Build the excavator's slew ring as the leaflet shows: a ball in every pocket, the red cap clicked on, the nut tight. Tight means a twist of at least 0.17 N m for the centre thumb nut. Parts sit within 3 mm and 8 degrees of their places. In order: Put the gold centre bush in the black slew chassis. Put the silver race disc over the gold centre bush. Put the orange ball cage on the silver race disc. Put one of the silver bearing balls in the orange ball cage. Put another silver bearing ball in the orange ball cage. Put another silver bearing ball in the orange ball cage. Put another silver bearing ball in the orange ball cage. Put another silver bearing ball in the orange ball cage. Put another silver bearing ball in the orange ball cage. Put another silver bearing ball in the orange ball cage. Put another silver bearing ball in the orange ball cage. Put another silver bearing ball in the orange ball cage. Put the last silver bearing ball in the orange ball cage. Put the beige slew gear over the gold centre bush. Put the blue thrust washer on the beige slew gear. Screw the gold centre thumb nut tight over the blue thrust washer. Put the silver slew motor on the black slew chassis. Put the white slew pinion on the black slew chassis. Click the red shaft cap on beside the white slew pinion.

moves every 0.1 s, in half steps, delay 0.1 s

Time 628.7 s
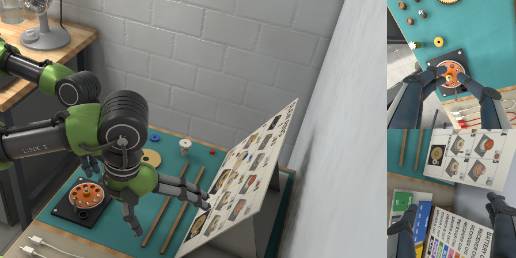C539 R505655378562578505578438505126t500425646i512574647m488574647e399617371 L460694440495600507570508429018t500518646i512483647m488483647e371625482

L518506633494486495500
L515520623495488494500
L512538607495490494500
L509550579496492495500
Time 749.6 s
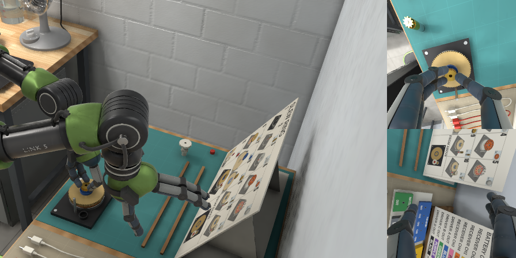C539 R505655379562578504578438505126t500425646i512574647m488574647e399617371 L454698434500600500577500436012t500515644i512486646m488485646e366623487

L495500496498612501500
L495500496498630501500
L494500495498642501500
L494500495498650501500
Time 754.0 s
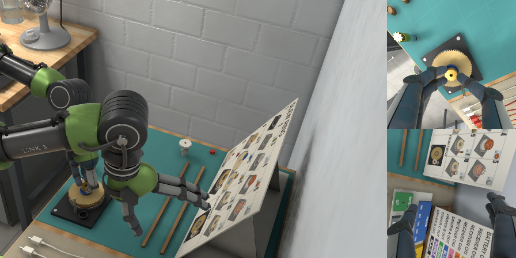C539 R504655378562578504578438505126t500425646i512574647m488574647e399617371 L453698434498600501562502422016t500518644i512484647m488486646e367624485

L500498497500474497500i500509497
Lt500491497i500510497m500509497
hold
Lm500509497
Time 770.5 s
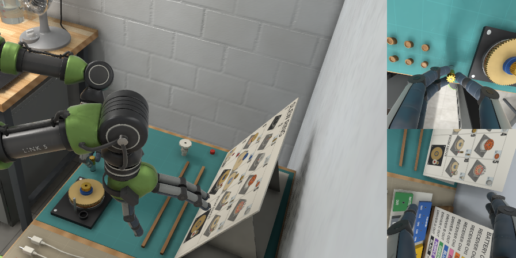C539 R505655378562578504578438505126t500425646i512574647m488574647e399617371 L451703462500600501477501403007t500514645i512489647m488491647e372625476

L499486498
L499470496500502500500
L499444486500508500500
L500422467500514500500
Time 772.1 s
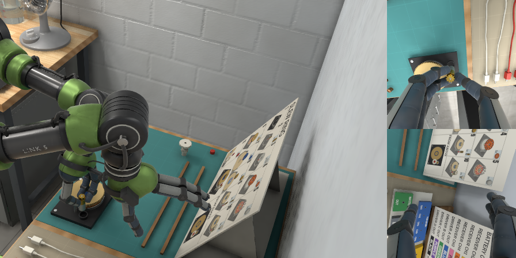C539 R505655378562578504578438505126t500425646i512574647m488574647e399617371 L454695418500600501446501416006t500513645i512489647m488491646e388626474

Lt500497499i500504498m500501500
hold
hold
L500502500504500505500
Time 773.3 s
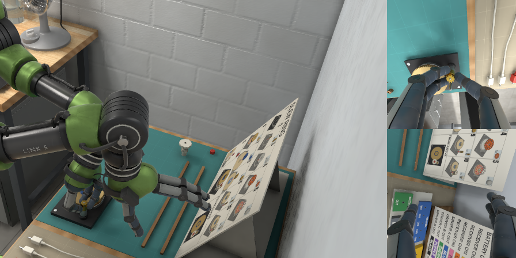C539 R505655378562578504578438505126t500425646i512574647m488574647e398617371 L455699418493599508444503417006t500513645i512489647m488491647e395625470

L500500500499500496500
L497502500497500492500
L494502502494500489500
L492504503492500486500
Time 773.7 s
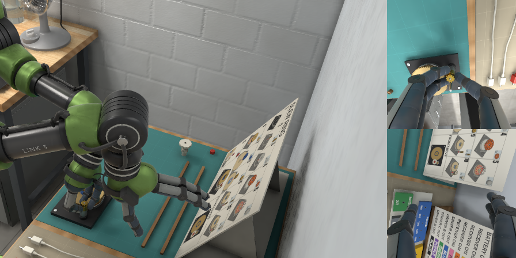C539 R505655378562578504578438505126t500425646i512574647m488574647e399617371 L455699418494600507445503417006t500513645i512489647m488491647e394625470

L491504505492500486500
L491506505492500486500
L494508502
L496510501
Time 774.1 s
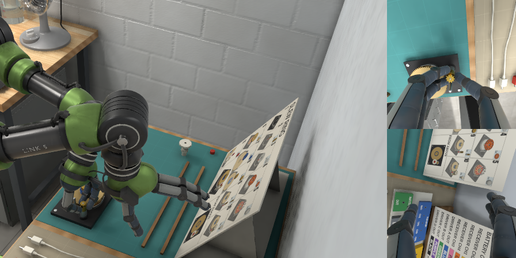C539 R504655378562578504578438505126t500425646i512574647m488574647e399617371 L454700418501600503445503417006t500513645i512489647m488491647e389626473

hold
hold
hold
Lm500502499
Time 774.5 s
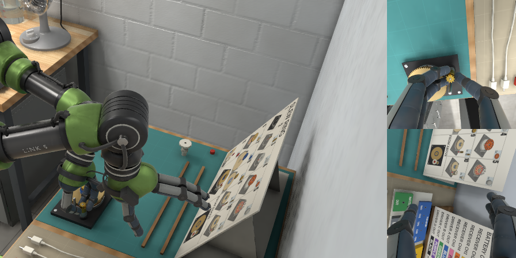C539 R505655378562578504578438505126t500425646i512574647m488574647e399617371 L454701418503600502445503417006t500513645i512489647m488491647e388626474

Lt500498500i500502500m500501500
Lt500501500i500499500m500499500
Lt500502500i500498500m500498500
Lt500503500i500497500m500497500
Lt500503500i500497500m500496500
hold
Lt500500499i500497500m500496500
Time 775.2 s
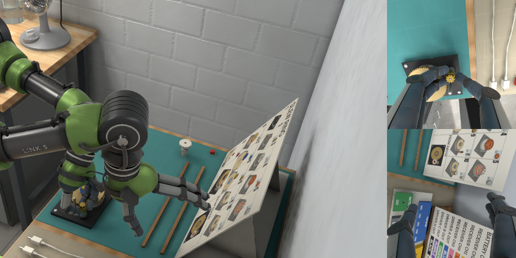C539 R505655378562578504578438505126t500425646i512574647m488574647e399617371 L454701418503600502445503417012t500516645i512486647m488488647e388626474

Lt500499500i500499500
L498490501t500508500i500491499m500490500
L498476501500498500500t500513501i500487500m500486500
L506456508500494500500i500488500m500488500
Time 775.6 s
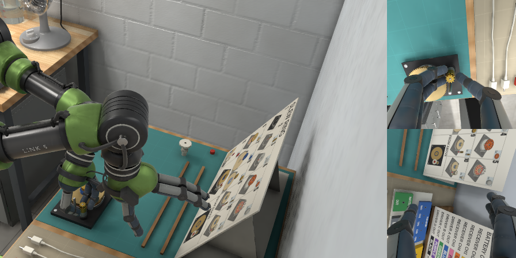C539 R505655378562578504578438505126t500425646i512574647m488574647e399617371 L454701418503600502445503417017t500518645i512483647m488483647e388626474

L515436519500488500500i500493500
L535436541500482500500
L559456566500478500500
L578478587498476501500
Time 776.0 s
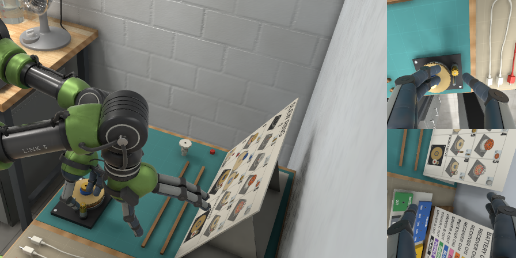C539 R505655378562578505578438505126t500425646i512574647m488574647e399617371 L456693421503600502449503414040t500529646i512472647m488472647e387626475

L588492596498476501500
L590498600498476501500
L590500600500476500500
L590500600500476500500
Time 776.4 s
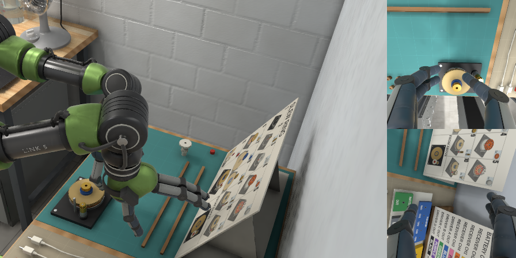C539 R505655378562578505578438505126t500425646i512574647m488574647e399617371 L469690435502600501461501408040t500529646i512472647m488471647e392625474

L589498601502476499500
L590498600502476499500
L590498600500476500500
L590498600501476502500
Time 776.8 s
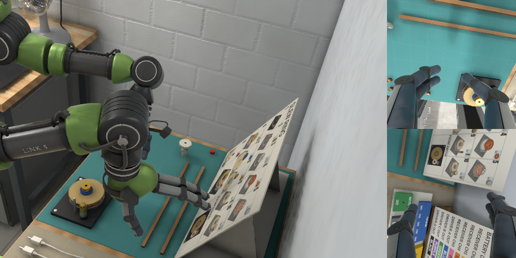C539 R505655378562578504578438505126t500425646i512574647m488574647e399617371 L484690451502600500474501403040t500529646i512472647m488471647e402624475

L590498600501476502500
L589498598500476500500
L589500598500476500500
L584506594500476500500
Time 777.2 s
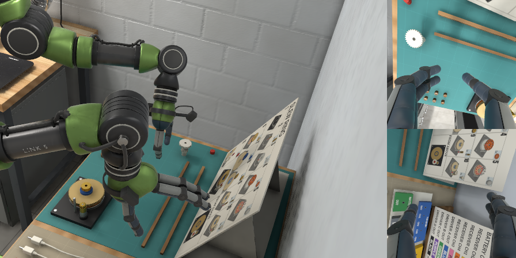C539 R505655378562578504578438505126t500425646i512574647m488574647e398617371 L499690468501600500488500401040t500529646i512472647m488471647e416620479

L578516587500478500500
L558524569500482500500
L536530543
L516526521502494499500
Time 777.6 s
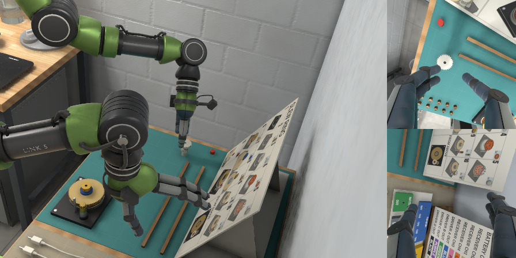C539 R505655379562578504578438505126t500425646i512574647m488574647e398617371 L513693482500600500500500400040t500529646i512472647m488471647e431613485

hold
hold
hold
hold
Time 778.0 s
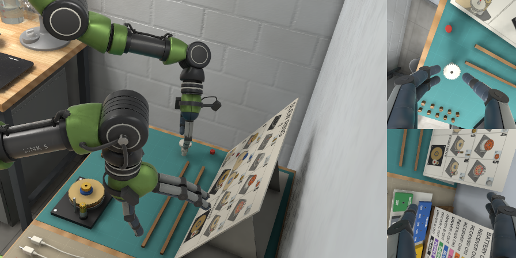C539 R505655379562578504578438505126t500425646i512574647m488574647e398617371 L515696485500600500503500400040t500529646i512472647m488471647e435611487

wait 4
L498496497
hold
hold
hold
L499500498
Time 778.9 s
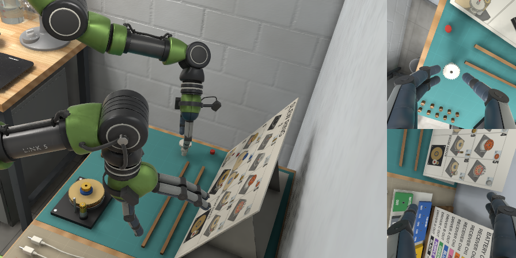C539 R505655378562578504578438505126t500425646i512574647m488574647e398617371 L515696485500600500503500400040t500529646i512472647m488471647e434611486

L497510500
L496520498
L496524498
L496522498
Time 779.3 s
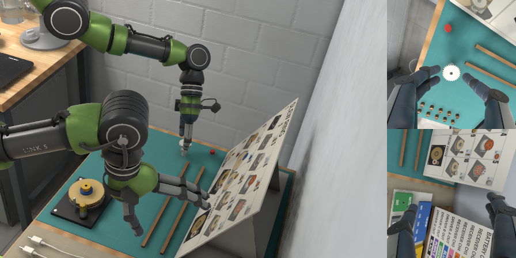C539 R505655378562578504578438505126t500425646i512574647m488574647e398617371 L515699485500600500503500400040t500529646i512472647m488471647e435610487

hold
L497506500
hold
Lt500495500i500504500m500504500
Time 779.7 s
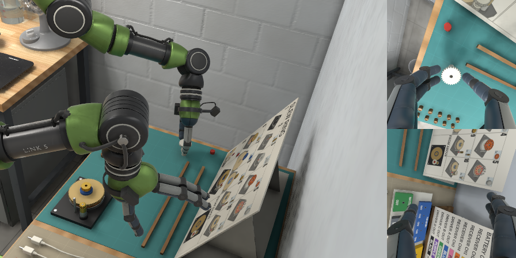C539 R505655379562578504578438505126t500425646i512574647m488574647e398617371 L515701485500600500503500400040t500529646i512472647m488471647e437609487

Li500505500m500505500
Lt500494500i500505500m500505500
Lt500494500i500505500m500505500
Lt500494500i500505500m500505500
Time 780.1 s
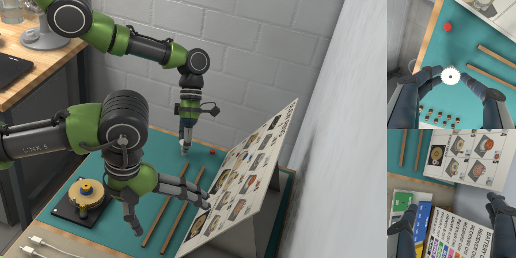C539 R505655379562578504578438505126t500425646i512574647m488574647e398617371 L515701485500600500503500400031t500524646i512476647m488476647e437609487

Lt500499500i500502500m500505500
Lt500497498i500502499m500502499
Lt500493497i500505498m500504498
Lt500492497
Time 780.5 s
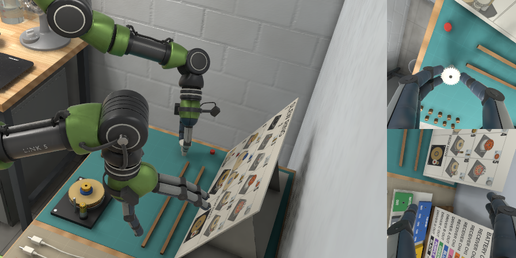C539 R505655378562578504578438505126t500425646i512574647m488574647e398617371 L515701485500600500503500400028t500523646i512477647m488478647e437609487

Lm500505499
L498496497m500505499
L498484497
L495470496500502500500
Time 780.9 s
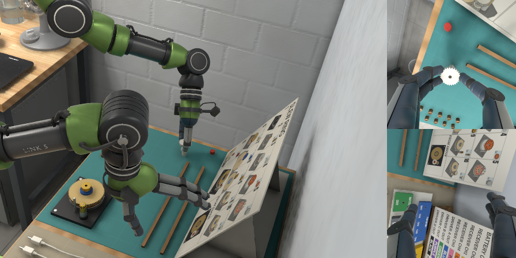C539 R505655379562578504578438505126t500425646i512574647m488574647e398617371 L515701485500600500503500400027t500522645i512477647m488477647e437609487

L491442492500504500500
L479420483500508500500
L459412464500510500500
L435418442500512500500
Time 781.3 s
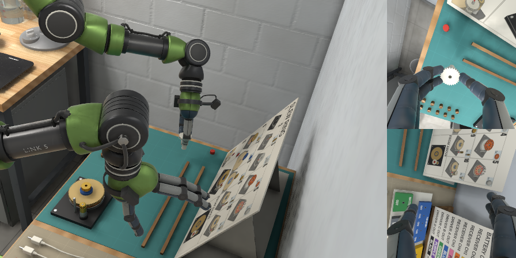C539 R505655379562578504578438505126t500425646i512574647m488574647e398617371 L514692483500600500500500400027t500522645i512477647m488477647e432612486

L416442421500514500500
L403466408500514500500
L397486403498514501500
L395496401498514501500
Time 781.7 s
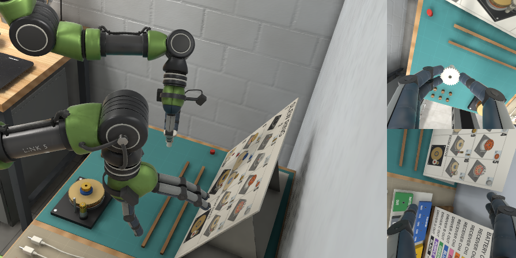C539 R505655378562578504578438505126t500425646i512574647m488574647e398617371 L501683471501600500493500400027t500522645i512477647m488477647e418620480

L397498403498514501500
L397500403501514502500
L397498403500514500500
L397498403498514501500
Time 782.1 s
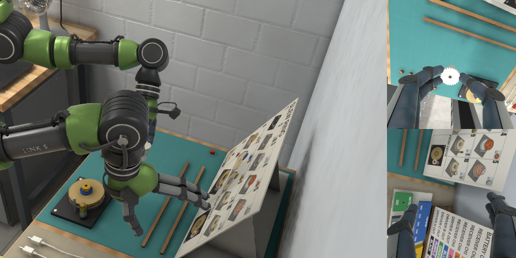C539 R505655378562578504578438505126t500425646i512574647m488574647e398617371 L484683455500600500485501401027t500522645i512477647m488477647e402624476

L395498404498514501500
L395500404498514501500
L397500403498514501500
L399500406498514501500
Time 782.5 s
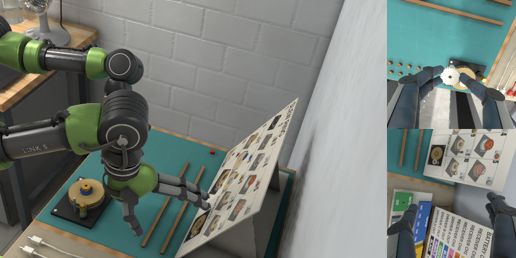C539 R505655378562578504578438505126t500425646i512574647m488574647e399617371 L468683439500600500477501403027t500522645i512477647m488477647e389626475

L406498411498514501500
L413500421498512501500
L432504439
L452506458497506500500
